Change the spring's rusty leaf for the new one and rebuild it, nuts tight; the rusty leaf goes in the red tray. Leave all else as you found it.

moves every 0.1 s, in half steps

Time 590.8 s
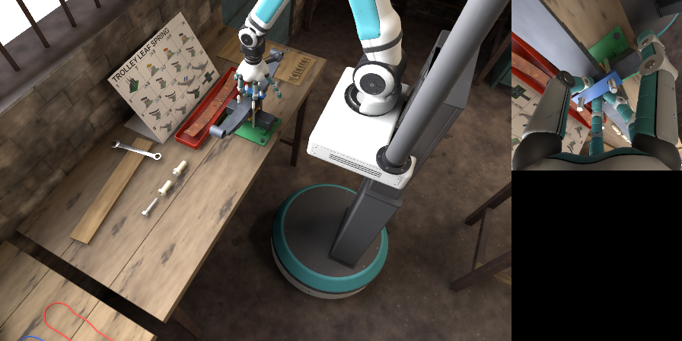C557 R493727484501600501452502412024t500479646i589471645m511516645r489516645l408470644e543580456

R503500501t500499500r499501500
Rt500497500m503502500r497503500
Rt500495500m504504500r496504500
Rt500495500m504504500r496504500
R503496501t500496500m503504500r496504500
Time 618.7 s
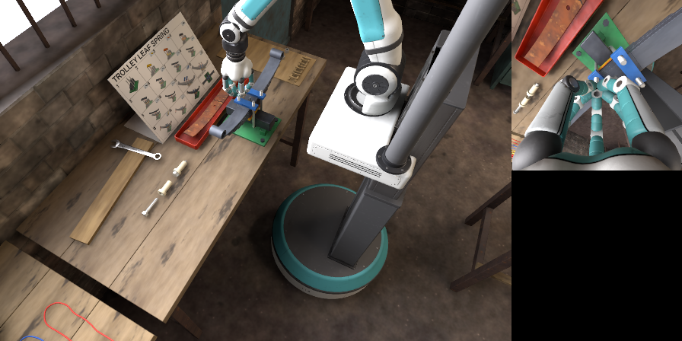C557 R480717474500600500581500441013t500486646i513496646m509512646r491512646l486496646e544578450

hold
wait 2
R504498505
hold
hold
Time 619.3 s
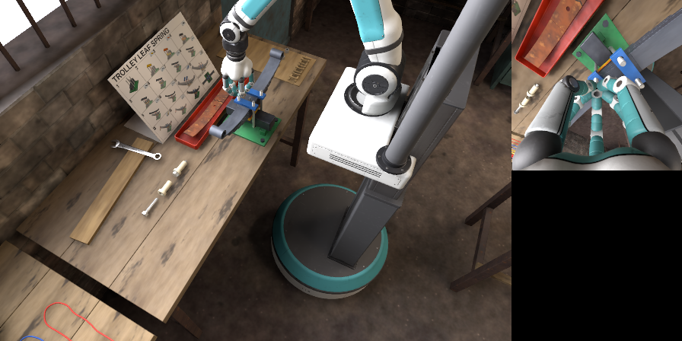C557 R480717475500600500581500441013t500486646i513496646m509512646r491512646l486496646e544578450

hold
R504504499
R504510499
R502514499
R503512501
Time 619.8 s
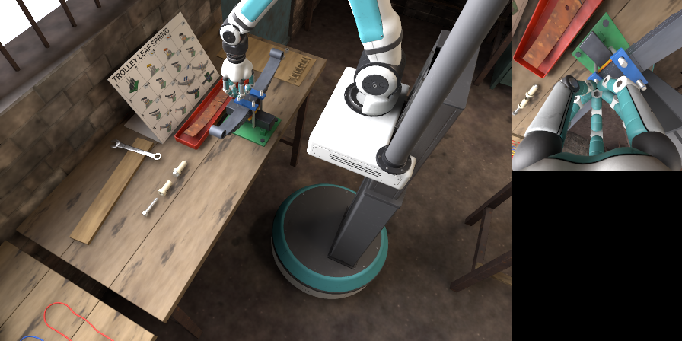C557 R480719475500600500581500441013t500486646i513496646m509512646r491512646l486496646e542579450

R503508501
R504502501
hold
hold
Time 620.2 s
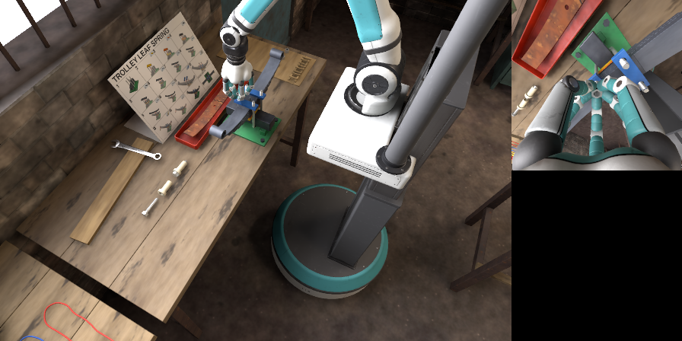C557 R480720475500600500581500441013t500486646i513496646m509512646r491512646l486496646e542580451

R504504501
R504510501
R503514501
R503512501
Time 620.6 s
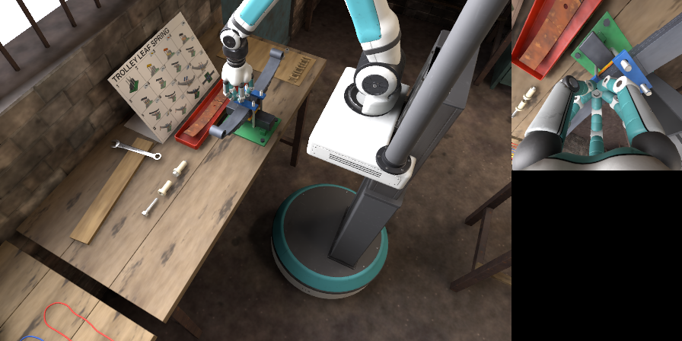C557 R480723475500600500581500441013t500486646i513496645m509512646r491512646l486496646e540580451

Rm490489492r509486491
R505500502
hold
hold
R505500502500544500500
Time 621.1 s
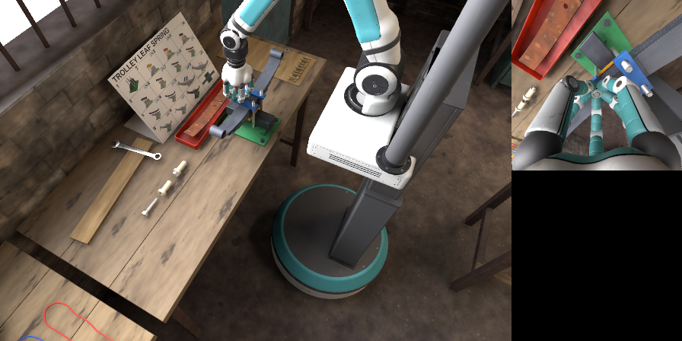C557 R480723475500600500578500438013t500486646i513496645m508512646r491512646l486495646e540581452

R505500502500588500500
R505500502500602500500
R505500502500604500500
R505500502500606500500
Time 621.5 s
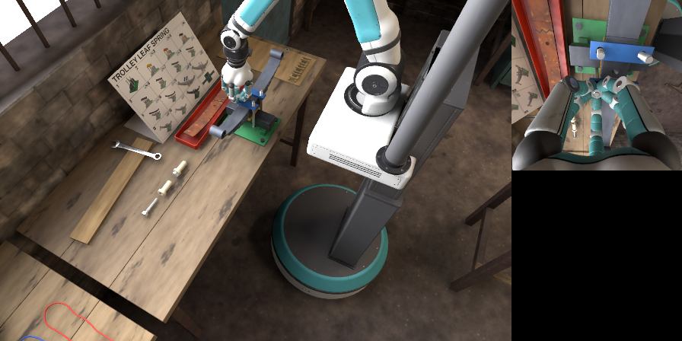C557 R480723475500600500513500401013t500486646i513496645m508512646r491512646l486496646e540581452

R505500502500606500500
R505500502500606500500
R505500502500606500500
R503500503500604500500t499507496r510486490l513507492
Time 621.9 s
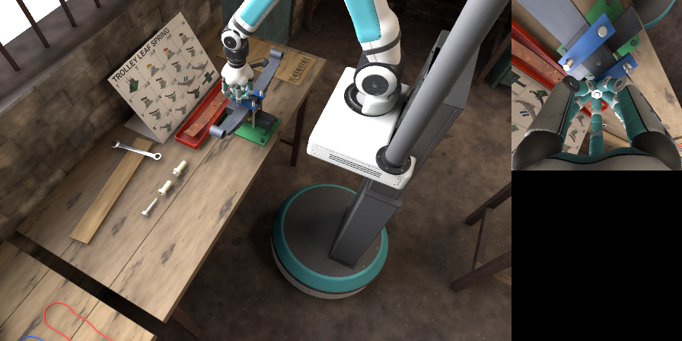C557 R480723475499600500438499422013t500486646i513496645m509512646r491513646l486496646e540581452

R503500503499604498500
R503500503499606498500
R503502503500606500500
R505500502500606500500
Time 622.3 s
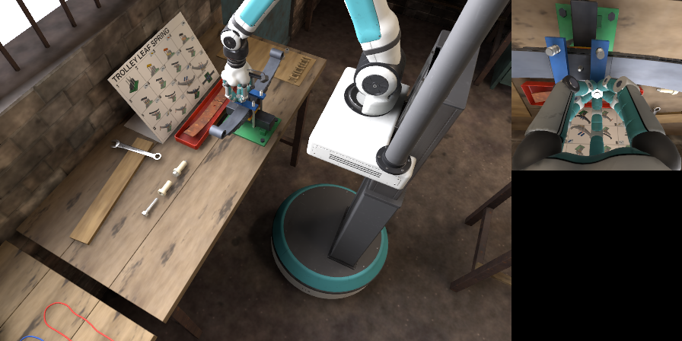C557 R480723475500600500401500489013t500486646i513496646m509512646r491513646l486496646e540581452

R505500502500606500500
R503502503500606500500
R503500503500604500500t499507496m488490491l512506492
R503500503500604500500
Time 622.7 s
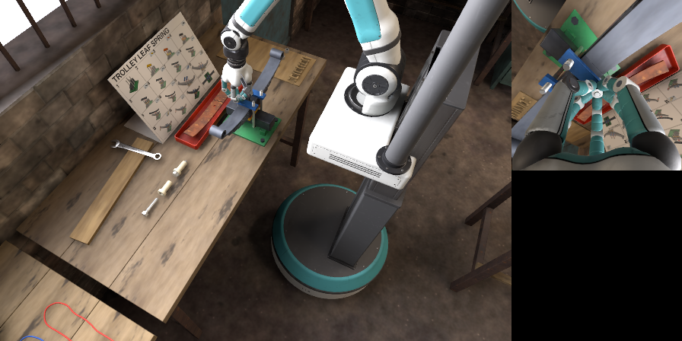C557 R480723475500600500422500563013t500486646i514495646m509512646r492512646l487496646e540581452

R503502503500606500500
R503500503500606500500
R505500502500606500500
R505500502500606500500
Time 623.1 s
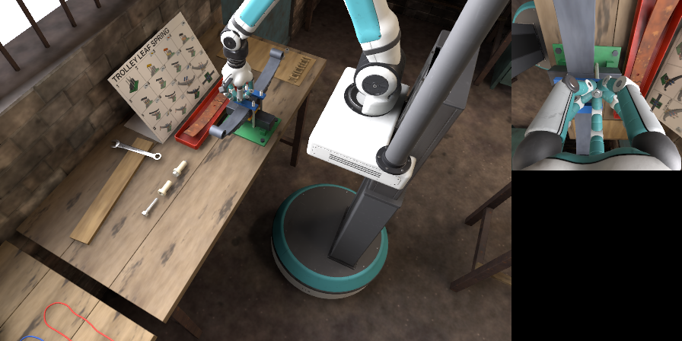C557 R480723475500600500491500600013t500486646i514495646m509511646r492512646l487495646e540581452

R503500503500604500500
R503500503500604500500
R505500502500606500500
R505500502500606500500
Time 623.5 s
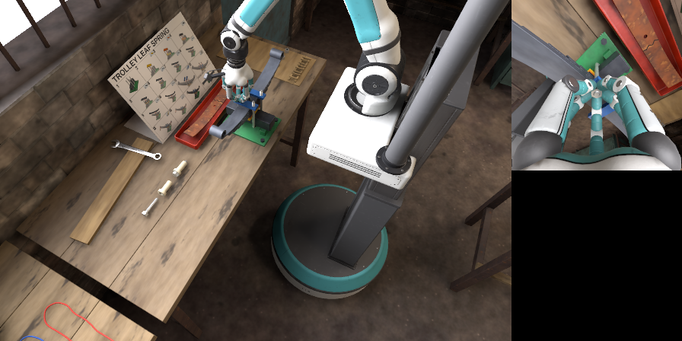C557 R480723475500600500565500576013t500485646i513495646m509511646r491512646l486495646e539581452

R503500503500606500500
R503500503500600500500
R505500502500588500500
R505500502500562500500
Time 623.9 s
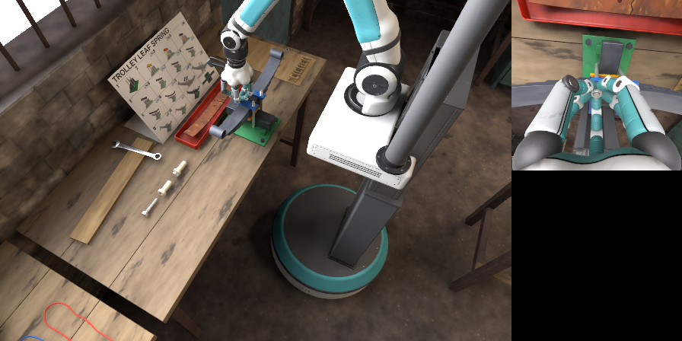C557 R480723475500600500598500517013t500485646i513495646m508511645r491512646l486495646e539581452

R503500503500528500500i489506494m489491493
hold
hold
R503498501
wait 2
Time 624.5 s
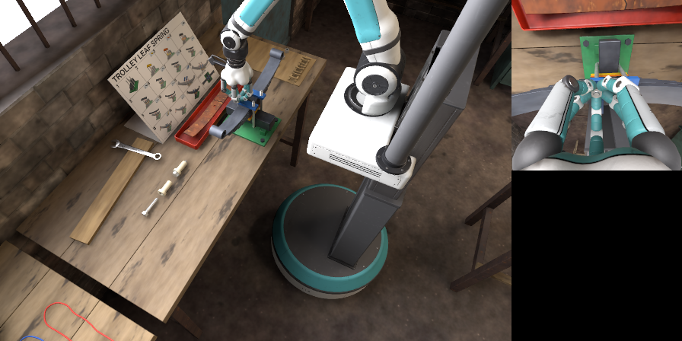C557 R480723475500600500599500511013t500486646i513496646m508512646r491512646l486495646e539581452

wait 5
Ri490505494m491491493r509488492l512507493
R505500502500498500500t500503498i495502497m496496497r504494496l506503497
R505502502500496500500t500499500i500500501m500501500r500499500l499500500
Ri501500500r500501500
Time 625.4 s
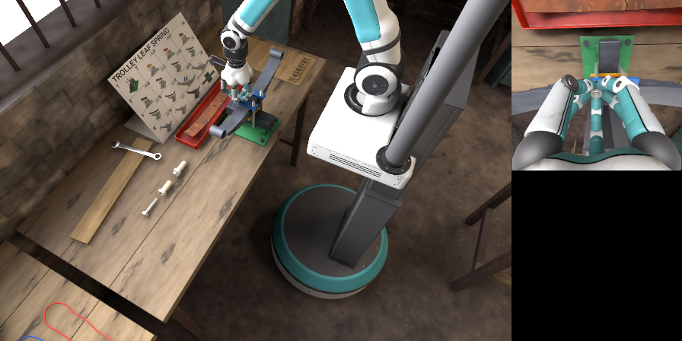C557 R480723475500600500599500513015t500484646i514495647m509512646r490512646l485494646e539581452

R505502502500498500500i501500500m501501500r500501500
R503500501500490500500t500499500l500500499
R503500501500454500500t500498500i502500500m501502500r499502500l499500500
R504500501501416502500t500494500i506498500m504505500r497505500l495499500
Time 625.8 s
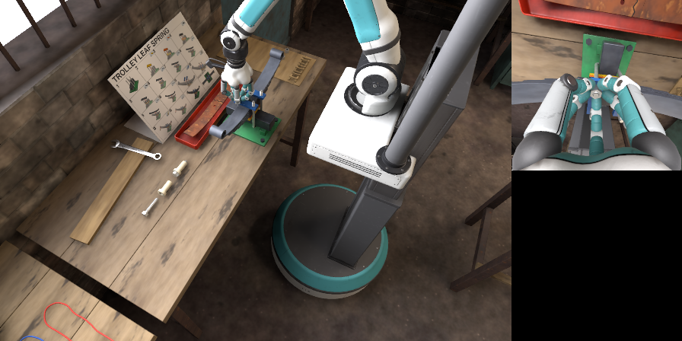C557 R480724475500600500593500536019t500482646i515495646m510513646r489514646l483493646e539581452

R504498501501400502500t500494500i507498500m504505500r496505500l493499500
R503496501500396500500t500495500r497504500l495499500
R503498501500396500500t500498500
R503500501500398500500
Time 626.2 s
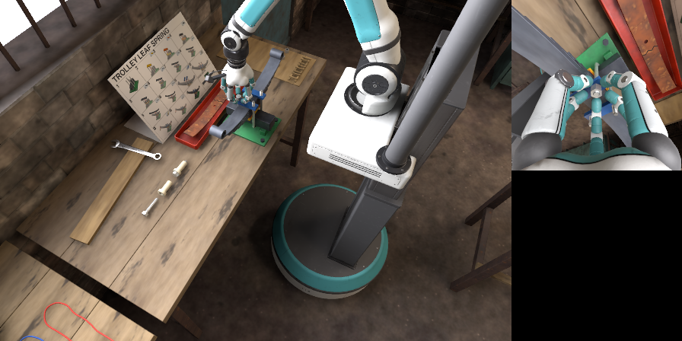C557 R480723475500600500540500592030t500477646i521493646m513518646r486518646l478492646e539581452

R503498501500398500500m501501500
R503498501500396500500
R503498501500396500500
R503498501500396500500
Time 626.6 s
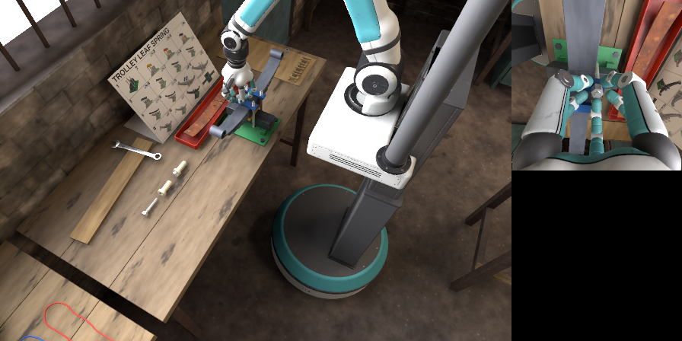C557 R480723475500600500463500593030t500477646i522493646m514519646r486519646l478492646e539581452

R503498501500398500500
R503498501500398500500
R503498501500396500500
R503500501500396500500
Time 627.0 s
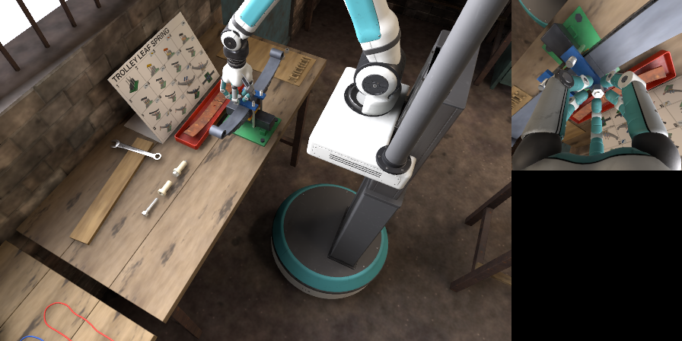C557 R480723475500600500408500539031t500477646i522493646m514519646r486519646l478492646e539581452

R502500499500398500500
R502498499500398500500
R503498501500396500500
R503498501500396500500
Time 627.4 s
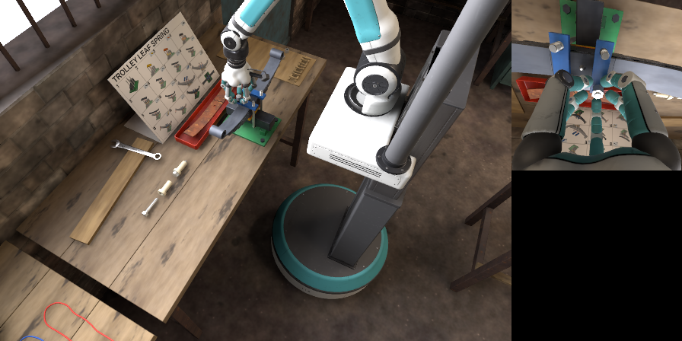C557 R480723475500600500407500462031t500477646i522493646m514519646r486519646l478492646e539581452

R504498501500396500500
R504498501500396500500
R503498501500398500500
R503498501500398500500
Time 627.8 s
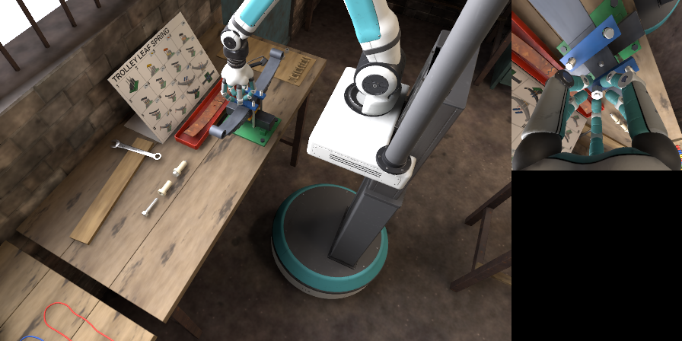C557 R480723475500600500462500408031t500477646i522493646m514519646r486519646l478492646e539581452

R503498501500396500500
R503498501500396500500
R503500501501398502500
R502500499501406502500
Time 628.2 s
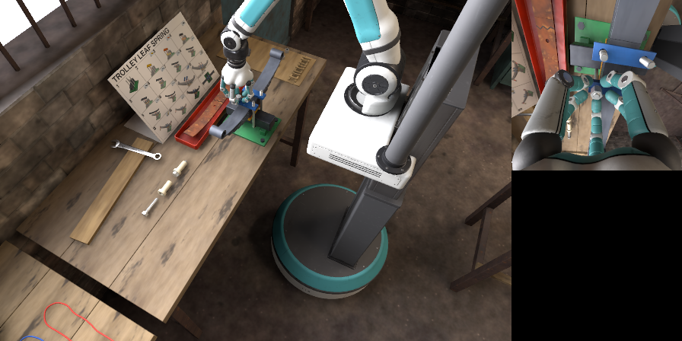C557 R480724475500600500538500407031t500477646i522493646m514519646r486519646l478492646e539581452

R503498501500420500500
R503498501500450500500
R504498501500480500500
hold
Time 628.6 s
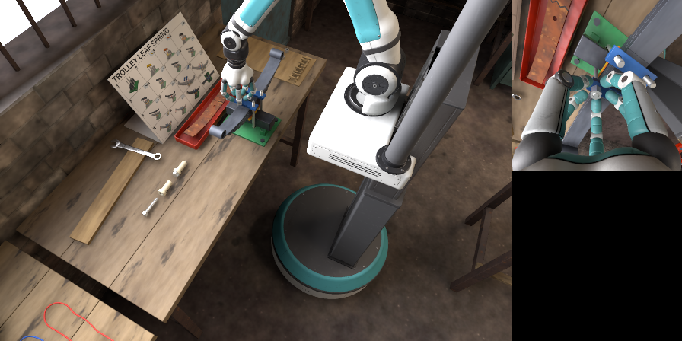C557 R480723475500600500565500424031t500477646i522493646m514519646r486519646l478492646e539581452

hold
R503498501500502500500
R503498501500504500500t500504500i496501500m498497500r503497500l504501500
R503498501500504500500l504502500
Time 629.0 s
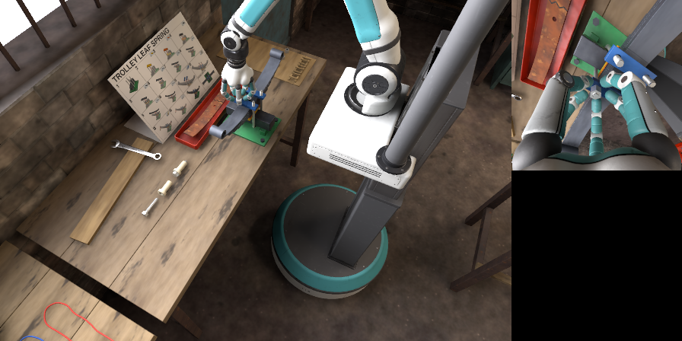C557 R480723475500600500563500423028t500478646i520493646m513518646r487518646l479493647e539581452

R503500501500504500500t500504500i496501500m497497500r503497500l504502500
Rt500504500i496501500m497497500r503496500l505502500
R502498499501502502500t500504500i496502500m497497500l505501500
R502498499501504502500t500504500i496501500m498497500r502496500l504501500
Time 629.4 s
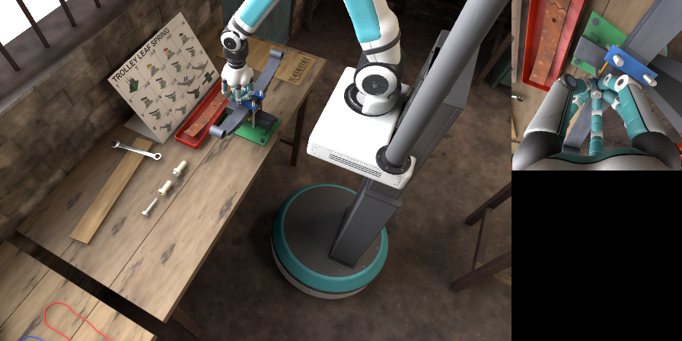C557 R480723475500600501561501421018t500483646i516495647m510514646r490515647l483494647e539581452

R503498501500510500500t500501499i498501498m499498498r501497498l503501498
R503498503498546501500t500503497i494502496m497495496r504494495l507503495
R503498503498584501500t500505497i492503495m495493495r506491494l510503494
R503498501500600500500t500505497i492503495r506491494l510503494
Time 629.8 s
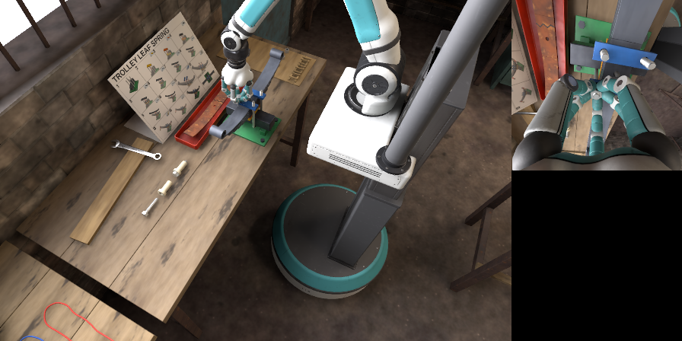C557 R480724475500600500522500403015t500486645i513496645m509512644r491514646l485495646e539581452

R503496501500602500500t500505497i492503495m494493495r506489493l511503493
R503496501500602500500t500506497i490503495m493492495r507488493l512504493
R503496503500604500500i490503494m493492494r507487492
R503496503500604500500t500506497l512504493
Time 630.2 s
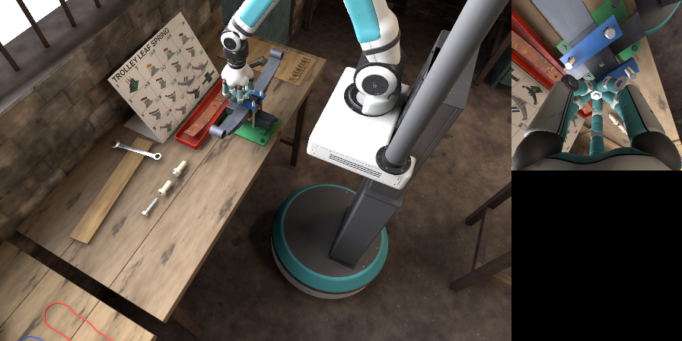C557 R480724475500600500447500415014t500486645i512496645m509511645r492514646l485496645e539581452

R503496503500604500500
R503496503500602500500
R503496503500602500500i490504494m492492494
R503496503500604500500
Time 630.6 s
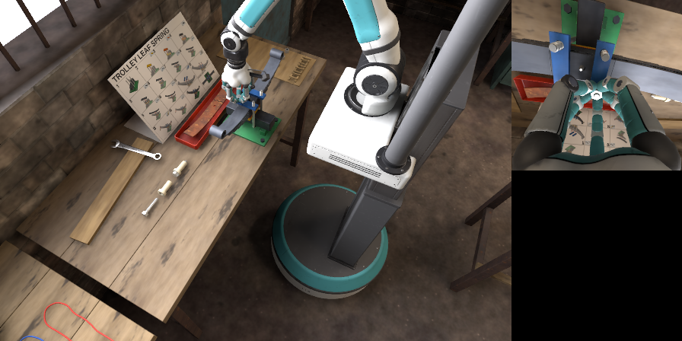C557 R480724474500600500402500478014t500486644i513496645m509511645r492514646l486496645e539581452

R503496503500604500500
R503496503500602500500
R504496505500602500500
R504496505500604500500r506487492
